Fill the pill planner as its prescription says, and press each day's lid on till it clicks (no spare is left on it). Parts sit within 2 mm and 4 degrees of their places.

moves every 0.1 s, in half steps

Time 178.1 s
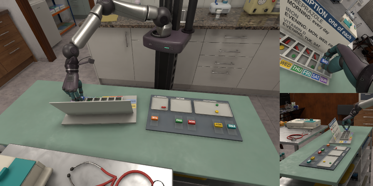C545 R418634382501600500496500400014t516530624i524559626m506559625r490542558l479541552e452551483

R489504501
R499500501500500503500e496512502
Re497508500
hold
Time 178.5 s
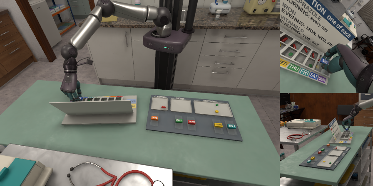C545 R415635381500600500496500400014t516530624i524559626m506559625r490542558l479541552e451553483

R503498500500500500500
R503500500
R504510498500496500500
R506520500500492500500
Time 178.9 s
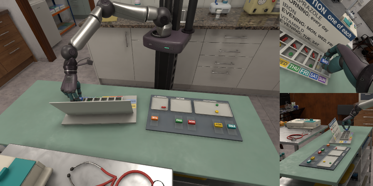C545 R415636381500600500497500400014t516530624i524559626m506559625r490542558l479541552e451554483

R506526500
R503524500
R503520500
R501516501t499508498
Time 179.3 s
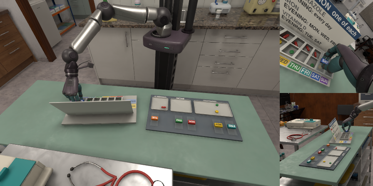C545 R416640381500600500499500400014t515530624i524559626m506559625r490542558l479541552e451557482

R501516501
R501522501
R501528501
R503532503
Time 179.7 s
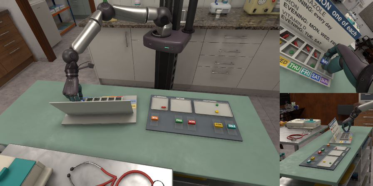C545 R416640381500600499499499400014t515529624i524558626m506558625r490542558l479541552e450558482

R503532503t501510498i499495498
hold
R502522504
R503512503
R503504503
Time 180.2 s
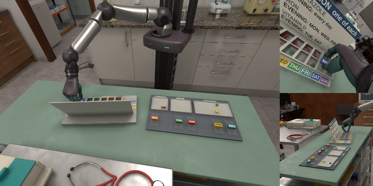C545 R416640381500600500499500400014t515529624i524558625m506558625r490542558l479541552e451558482

R503496503
R501492501
R501488501
hold
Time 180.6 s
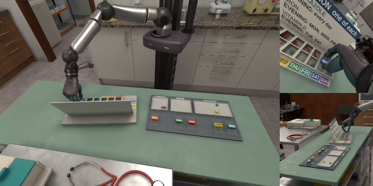C545 R416640381501600500499500400014t515529625i524558626m506559625r490542558l479541552e451557482

hold
hold
R501492501t500504499i500497499m500498499
Rt500500499i500499500m500499500
Rt500498500i500502500m500502500
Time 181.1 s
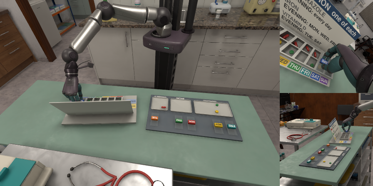C545 R415639381500600500499500400016t515528624i524559626m506559626r490542558l479541552e451557482

R501492501t500496500i500504500m500504500
R503482503t500494500i500510499m500509499r500500502l500499502
R507466501t500497500i500508500r500499504l500500503
R527452503t500500499m500505500l500500503
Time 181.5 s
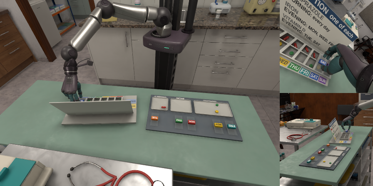C545 R416636381500600500499500400029t515524624i524568625m506567625r490541560l478541554e451555483

R553450504t500502500i500501500r500500504l500500503
R587462505r500501503
R611478505r500500502
R629492506500502500500r500500502l500500501
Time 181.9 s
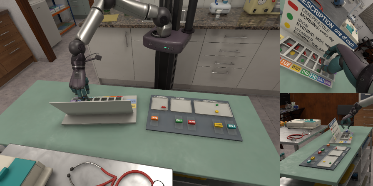C545 R430630382500600500499500400028t515526624i524568625m506568625r490541564l478541557e454544485

R636498507l500500501e536418492
R639498506500504500500e543418479
R638498505r500499501
R636498507501504499500l501499501
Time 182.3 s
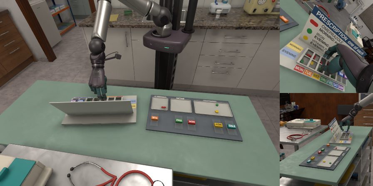C545 R454630382500600500497500400028t515526624i524568625m506568625r490541565l478541558e461529483

R636500507501504499500r500499501
R636500504500504500500
R636500501500504500500l500499501
R637498494500504500500
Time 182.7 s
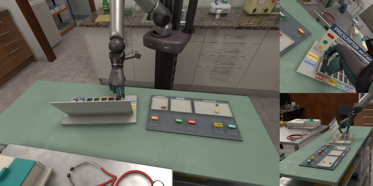C545 R478630382500600500495500400027t515526624i524568625m506568625r490540566l478539559e476514471

R635498490500504500500
R634498483500504500500
R633498477500504500500l501500500
R633498471500504500500
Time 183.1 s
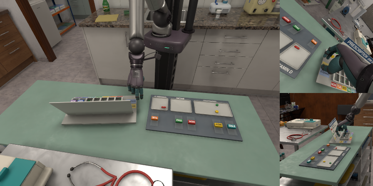C545 R498630380500600500492500400027t515526624i524568625m506568625r490540566l478539559e500504455

R631498467
R631498464500502500500
R630496460500504500500
R629498457
